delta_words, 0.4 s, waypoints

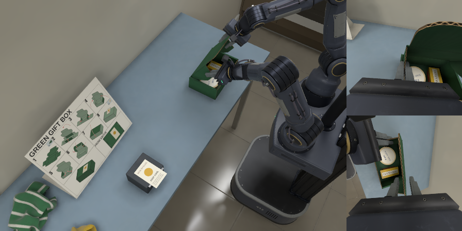R 235 1021 1029, -41 88 26, -75 -48 46, 28. L 167 1131 937, -70 58 42, 50 -3 87, 2. Base. Camera 1284, 0 85 53, 100 0 0

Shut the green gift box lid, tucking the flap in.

R left 1 down 3 away 1 tipleft 1 close 14 L down 1 tipright 1 close 2 B500500500
